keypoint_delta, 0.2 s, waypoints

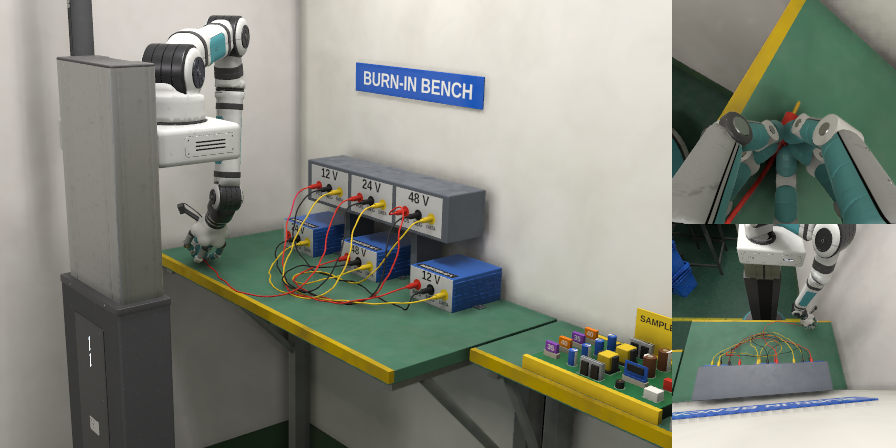R -370 724 2423, -37 77 53, 91 19 36, 8, tips 0 -12 145, 10 -4 145, 7 9 145, -6 12 146, -12 -6 145. Base. Camera 752, 0 25 97, 100 -1 0

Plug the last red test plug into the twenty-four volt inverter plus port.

R500484499508502503493498497t500504498i495502497m496495497r503493496l506504497
